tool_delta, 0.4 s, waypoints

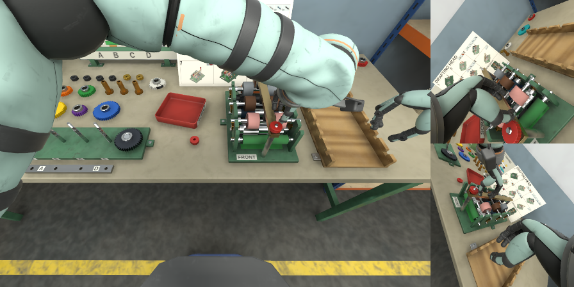R 341 271 216, 0 100 0, -42 0 91, 21, tips 13 22 104, 18 56 105, 3 56 105. L 160 313 302, 0 100 0, -9 0 -100, 34, tips 15 -20 104, 18 -66 106, 3 -67 106. Base. Head 0 42. Camera 463, 0 83 56, 100 0 0

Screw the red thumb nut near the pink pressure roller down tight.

R500500500500500500501t500500500i500500500m500500500 L508525501501500501507t498507501i500500500m500500500 B500500500 E497495
